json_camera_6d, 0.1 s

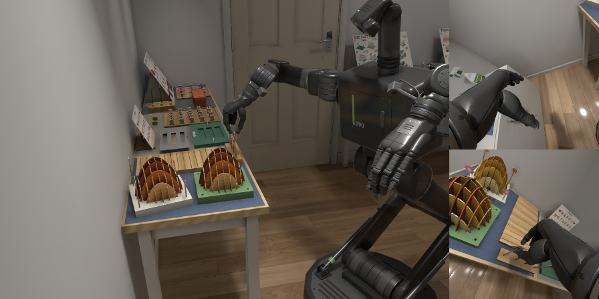R 36 -72 1392, 0 92 40, -100 3 -6, 4, tips 15 33 124, 16 60 125, 7 43 74, -10 40 66, -22 39 60. L 362 63 803, 6 91 40, 87 -24 43, 96, tips 15 12 123, 21 -106 124, 4 -106 125, -13 -107 122, -28 -104 102. Base. Camera 629, -5 -91 -40
{"right": {"position": [0.036, -0.072, 1.392], "rotation": [0.067, 0.398, -0.915, -0.998, 0.028, -0.060], "gripper": 0.004, "thumb": [0.015, 0.033, 0.124], "index": [0.016, 0.060, 0.125], "middle": [0.007, 0.043, 0.074], "ring": [-0.010, 0.040, 0.066], "little": [-0.022, 0.039, 0.060]}, "left": {"position": [0.362, 0.063, 0.803], "rotation": [-0.487, -0.325, 0.811, 0.872, -0.240, 0.427], "gripper": 0.096, "thumb": [0.015, 0.012, 0.123], "index": [0.021, -0.106, 0.124], "middle": [0.004, -0.106, 0.125], "ring": [-0.013, -0.107, 0.122], "little": [-0.028, -0.104, 0.102]}, "base": [0.000, 0.000, 0.000]}

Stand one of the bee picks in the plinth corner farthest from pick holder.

{"right": {"position": [0.036, -0.060, 1.397], "rotation": [0.067, 0.398, -0.915, -0.998, 0.027, -0.061], "gripper": 0.004, "thumb": [0.015, 0.033, 0.124], "index": [0.015, 0.061, 0.125], "middle": [0.007, 0.043, 0.074], "ring": [-0.010, 0.040, 0.066], "little": [-0.021, 0.039, 0.060]}, "left": {"position": [0.363, 0.063, 0.803], "rotation": [-0.487, -0.325, 0.811, 0.872, -0.240, 0.428], "gripper": 0.096, "thumb": [0.015, 0.012, 0.123], "index": [0.021, -0.106, 0.124], "middle": [0.004, -0.106, 0.125], "ring": [-0.013, -0.107, 0.122], "little": [-0.028, -0.104, 0.102]}, "base": [0.000, 0.000, 0.000]}
